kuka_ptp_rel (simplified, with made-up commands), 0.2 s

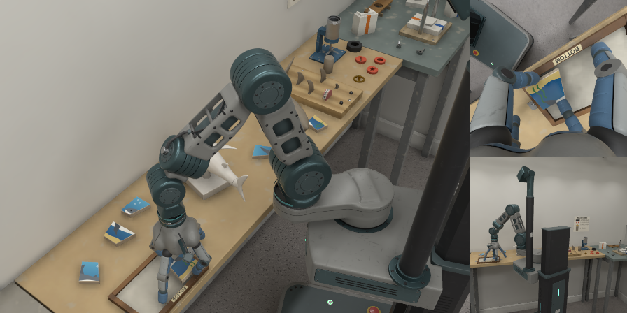R joints -23 -9 14 129 -3 39 42, 445 231 34, -7 1 -100, 99 -14 -7, 51, tips 0 -34 157, 97 0 156, 0 35 157, -98 0 156. Torso joints 586. Base. Camera 126 918 1058, 20 -71 -67, -97 -26 -1

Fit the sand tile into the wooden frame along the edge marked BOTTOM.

PTP_REL {A1 -0.06, A2 -0.04, A3 0.43, A4 0.37, A5 0.04, A6 -0.81, A7 0.04}
GRIP(35.8)
